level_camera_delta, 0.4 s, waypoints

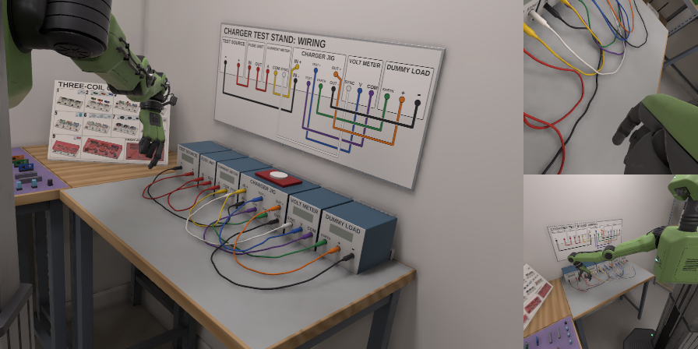R -300 407 1303, -34 94 8, 51 25 -82, 45, tips 14 6 121, 15 88 122, 7 44 74, -10 40 66. Base. Camera 536, 3 31 95, 99 -11 0

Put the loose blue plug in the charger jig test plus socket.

R413454517507514494499t500500500i500500500m500500500r500500500 B500500500
